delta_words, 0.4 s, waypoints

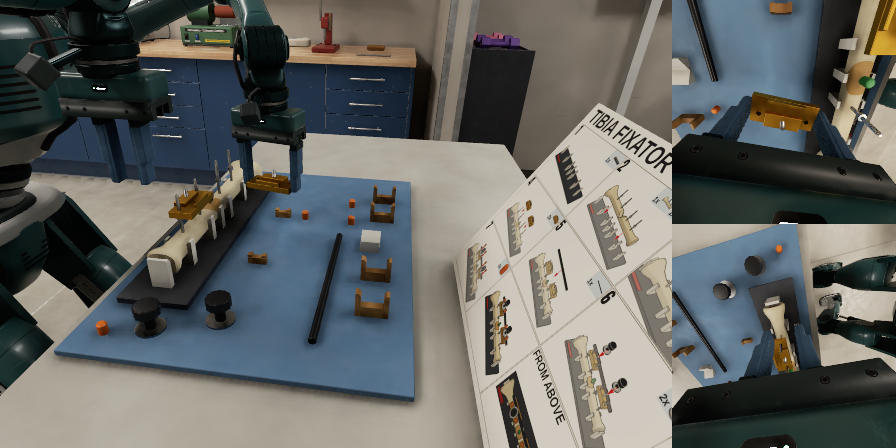R -251 202 504, 0 100 0, -99 0 15, 28. L -104 281 678, 0 100 0, -93 0 36, 79. Base. Camera 1225, 1 47 88, 100 -2 0

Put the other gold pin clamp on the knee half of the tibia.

R right 0 cw 1 L left 30 up 30 away 20 ccw 32 close 12
